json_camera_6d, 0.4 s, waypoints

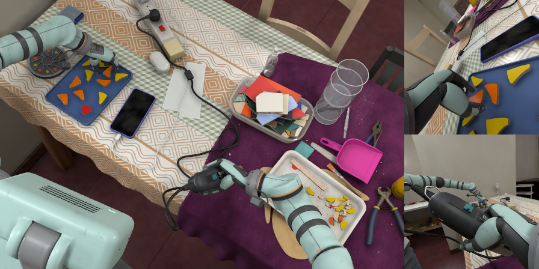R -2 113 1059, -86 42 30, -36 -90 23, 13, tips 8 15 106, 16 45 102, 4 34 92. L -287 -192 1336, -7 44 90, -99 8 -12, 18, tips 13 -19 104, 12 -62 105, 5 -36 62. Base. Camera 1155, 7 -44 -90
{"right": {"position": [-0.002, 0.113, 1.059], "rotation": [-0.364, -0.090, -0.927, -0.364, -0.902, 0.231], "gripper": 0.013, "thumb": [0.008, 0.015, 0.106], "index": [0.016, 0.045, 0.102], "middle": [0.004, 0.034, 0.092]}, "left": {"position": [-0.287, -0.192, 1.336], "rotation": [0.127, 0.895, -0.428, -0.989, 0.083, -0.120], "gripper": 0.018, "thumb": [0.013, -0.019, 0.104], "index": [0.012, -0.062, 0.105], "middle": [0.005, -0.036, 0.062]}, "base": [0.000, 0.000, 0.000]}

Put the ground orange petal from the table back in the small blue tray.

{"right": {"position": [-0.001, 0.113, 1.058], "rotation": [-0.367, -0.089, -0.926, -0.365, -0.902, 0.231], "gripper": 0.000, "thumb": [0.011, 0.030, 0.105], "index": [0.017, 0.030, 0.095], "middle": [0.005, 0.029, 0.087]}, "left": {"position": [-0.286, -0.203, 1.312], "rotation": [0.126, 0.895, -0.429, -0.989, 0.083, -0.120], "gripper": 0.017, "thumb": [0.013, -0.019, 0.104], "index": [0.013, -0.060, 0.105], "middle": [0.005, -0.037, 0.062]}, "base": [0.000, 0.000, 0.000]}
